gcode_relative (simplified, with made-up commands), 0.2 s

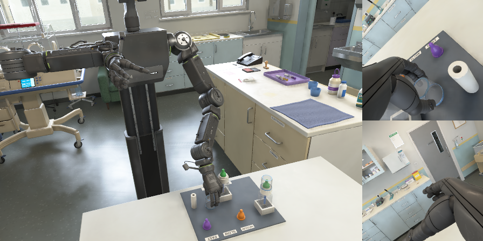R 528 -90 593, 70 65 -29, 70 -71 7, 81, tips 13 -10 103, 18 89 104, 3 90 105, -11 90 102, -24 88 86. L 538 128 36, 0 0 -100, -100 -3 0, 33, tips 13 -17 104, 21 -63 105, 6 -62 105, -8 -34 53, -17 -33 47. Base. Camera 1230 -202 780, -85 28 -44, 35 93 -7

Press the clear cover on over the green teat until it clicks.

T2 G91 G1 X0.2 Y0.1 Z17.1 A0.0 B0.0 C0.0 S18.2
T2 M100 (ring) 0.1 0.1 -1.4
T2 M100 (little) -0.5 0.0 -1.1
